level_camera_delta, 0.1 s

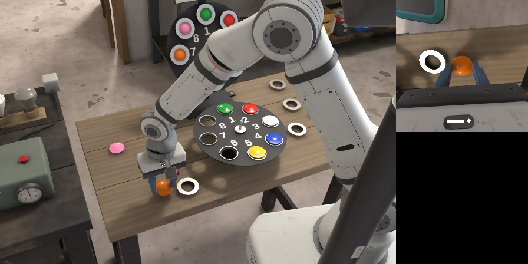R -71 808 660, 0 100 0, -92 0 -40, 43. Camera 847, 2 68 73, 100 -2 0

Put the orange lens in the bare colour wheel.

R525469529500500500496
